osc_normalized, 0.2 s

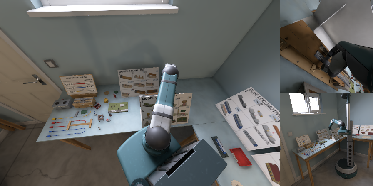R 387 -380 84, 12 19 -97, -85 53 0, 0, tips 19 37 106, 20 48 105, 7 45 63. Base. Camera 4 132 858, 53 -34 -78, -54 -84 0

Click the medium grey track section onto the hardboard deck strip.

[-0.015, -0.025, 0.003, 0.016, -0.012, 0.000, 1.00, -0.011, -0.078, 0.046, -0.017, 0.084, 0.047, -0.003, -0.003, 0.038, 0.000, 0.000, 0.000]
